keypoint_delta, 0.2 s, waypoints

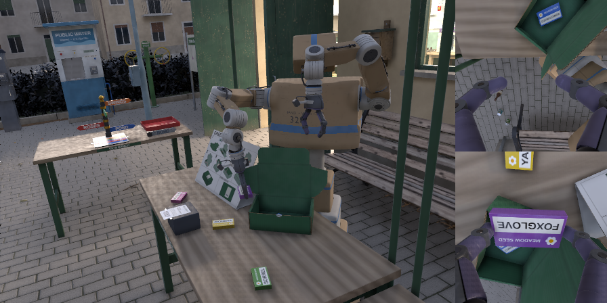R 21 617 1287, 14 99 1, -8 0 100, 84, tips 0 -54 146, 0 46 147. L 293 387 1245, -3 99 -10, -40 8 91, 59, tips 0 38 138, 0 -38 139. Base. Camera 800, -3 33 94, 100 8 0

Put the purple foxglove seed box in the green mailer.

R550500476514500520486502486t500512501i500483499 L500500500502500496498500504t500501500i500500500 B500500500
